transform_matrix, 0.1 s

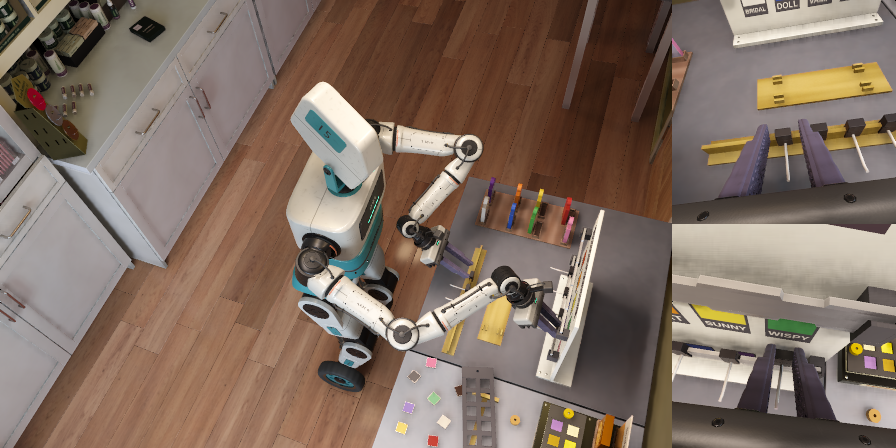R 720 -138 214, 62 -1 -78, -1 -100 0, 21. L 424 50 77, 74 -1 -67, -1 -100 -1, 36. Base. Camera 590 -928 1897, -29 47 -83, 93 35 -13
right matrix: 0.783 -0.011 0.621 0.720 -0.009 -1.000 -0.006 -0.138 0.621 -0.001 -0.783 0.214; gripper: 0.021
left matrix: 0.667 -0.015 0.745 0.424 -0.016 -1.000 -0.006 0.050 0.745 -0.008 -0.667 0.077; gripper: 0.036
base: 0.000 0.000 0.000

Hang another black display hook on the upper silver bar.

right matrix: 0.793 -0.010 0.609 0.719 -0.011 -1.000 -0.002 -0.138 0.609 -0.005 -0.793 0.204; gripper: 0.015
left matrix: 0.674 -0.014 0.739 0.431 -0.012 -1.000 -0.008 0.051 0.739 -0.003 -0.674 0.061
